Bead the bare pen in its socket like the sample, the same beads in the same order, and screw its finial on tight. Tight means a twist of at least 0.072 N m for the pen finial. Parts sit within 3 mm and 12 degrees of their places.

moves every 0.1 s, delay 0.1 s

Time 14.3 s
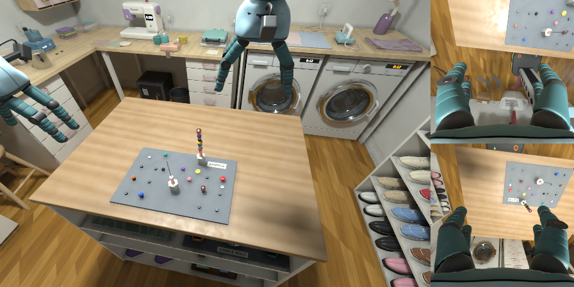C546 R519547340500600500400500509112t519434631i519566631m481566631r481434631e570512286 L413561323500600500600500491112t519566631i519434631m481434631r481566631e383522254

R501500498 L501499499
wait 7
R501499499
hold
B500502500
B500508499
B499516497
B498524496
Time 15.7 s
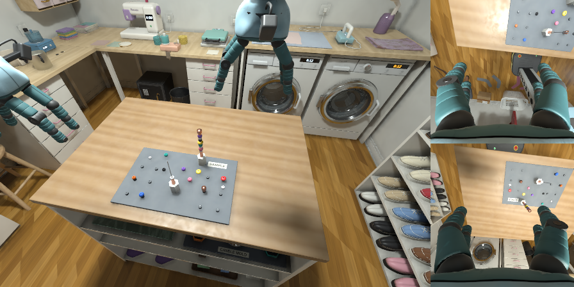C546 R518547341500600500400500509112t519434631i519566631m481566631r481434631e567512286 L412561323500600500600500491112t519566631i519434631m481434631r481566631e380523255

B498531495
R497499498 B498538495
B498544494
B498549493
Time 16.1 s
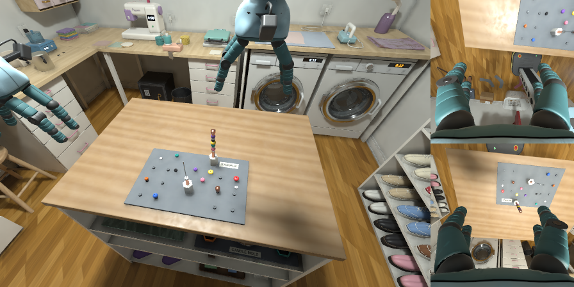C546 R515546335500600500400500509112t519434631i519566631m481566631r481434631e564511280 L409560318500600500600500491112t519566631i519434631m481434631r481566631e377522250

B498554491
B497558491
B497560491
B497561491
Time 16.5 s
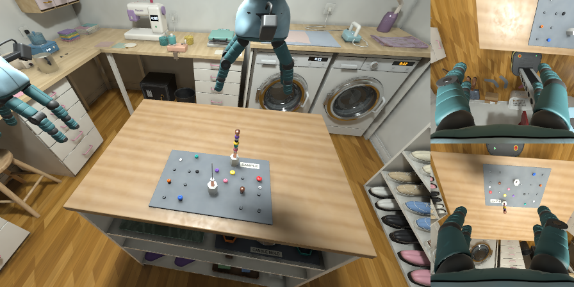C546 R514545336500600500400500509112t519434631i519566631m481566631r481434631e565510282 L408560319500600500600500491112t519566631i519434631m481434631r481566631e378521250

B497562491
B497562491
B497560491
B497557491
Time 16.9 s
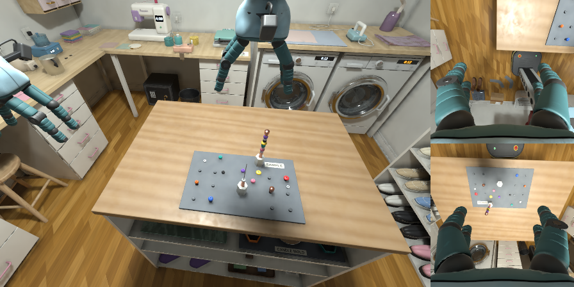C546 R512542336500600500400500510112t519434631i519566631m481566631r481434631e563507281 L406557319500600500600500490112t519566631i519434631m481434631r481566631e376518251

L502499498 B497553492
B498548493
B498543493
B498537494
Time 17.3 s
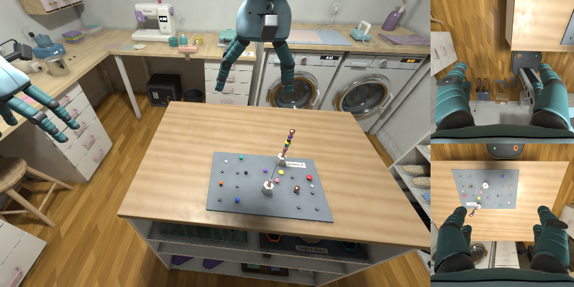C546 R516544337500600500401500510112t519434631i519566631m481566631r481434631e567509282 L410559321500600500599500490112t519566631i519434631m481434631r481566631e379520253

B498530495
B499522497
B499515498
hold
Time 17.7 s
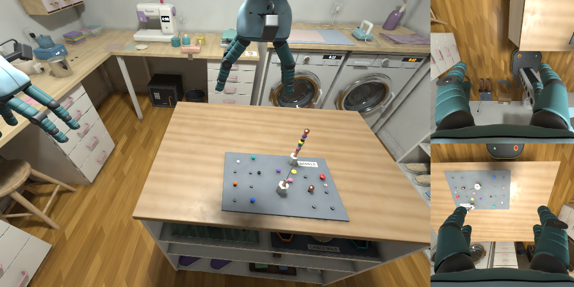C546 R517544337500600500400500509112t519434631i519566631m481566631r481434631e568510282 L411559319500600500600500491112t519566631i519434631m481434631r481566631e381520251

hold
hold
hold
hold
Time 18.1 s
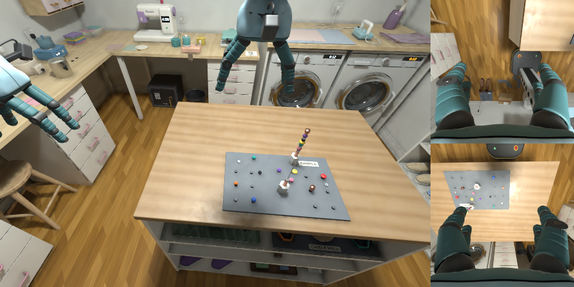C546 R518544337500600500400500509112t519434631i519566631m481566631r481434631e568510282 L412559319500600500600500491112t519566631i519434631m481434631r481566631e381520251

hold
hold
hold
hold
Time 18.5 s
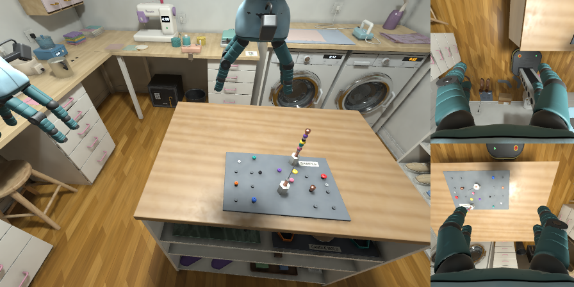C546 R518544337500600500400500509112t519434631i519566631m481566631r481434631e568510282 L412559319500600500600500491112t519566631i519434631m481434631r481566631e381520251

R507505495
R513512490
R521521484500500501500
R529528480
